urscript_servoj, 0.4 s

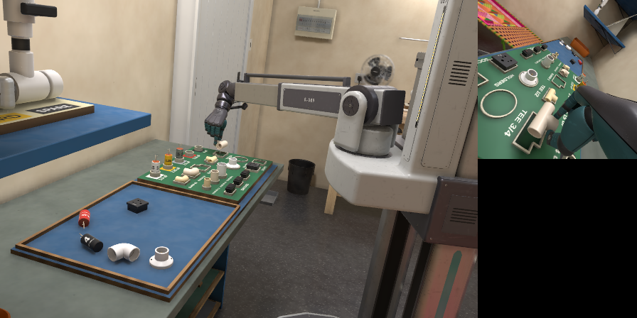R joints 53 83 262 31 -105 -124, 513 -477 892, 1 1 -100, 29 96 1, 6, tips 16 27 122, 15 64 122, 7 33 70, -8 28 64, -17 31 56. Torso joints 678. Base. Camera 383 1162 1337, 2 -95 -30, -99 -5 11
servoj([0.9250, 1.4531, 0.262, 0.5395, -1.8331, -2.1656])
rq_move(239)
set_thumb([0.016, 0.027, 0.122])
set_index([0.015, 0.064, 0.122])
set_middle([0.007, 0.033, 0.070])
set_ring([-0.008, 0.028, 0.064])
set_little([-0.017, 0.031, 0.056])
set_torso([0.678])
set_base([0.000, 0.000, 0.0000])

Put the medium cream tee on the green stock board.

servoj([0.9347, 1.4278, 0.273, 0.5154, -1.8231, -2.2148])
rq_move(255)
set_thumb([0.016, 0.040, 0.119])
set_index([0.016, 0.054, 0.120])
set_ring([-0.008, 0.028, 0.063])
set_little([-0.016, 0.031, 0.057])
set_base([0.000, 0.000, -0.0001])
